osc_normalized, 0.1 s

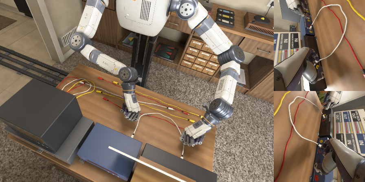R 555 137 872, 47 -23 -85, 41 91 -1, 10, tips 18 29 107, 18 65 108, 7 43 74, -10 40 66, -21 40 59. L 554 474 863, 47 31 -83, -40 91 11, 10, tips 17 -29 107, 18 -64 108, 6 -43 74, -10 -40 66, -21 -39 59. Camera 900 251 1572, -60 -15 -79, -36 93 10

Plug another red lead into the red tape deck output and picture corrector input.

[-0.031, -0.067, 0.009, -0.009, 0.002, -0.111, 0.79, 0.000, 0.000, 0.000, 0.000, 0.000, 0.000, 0.000, 0.000, 0.000, 0.000, 0.000, 0.000, 0.000, 0.000, 0.000, -0.037, 0.025, 0.006, -0.009, -0.005, 0.114, 0.80, 0.000, 0.000, 0.000, 0.000, 0.000, 0.000, 0.000, 0.000, 0.000, 0.000, 0.000, 0.000, 0.000, 0.000, 0.000]
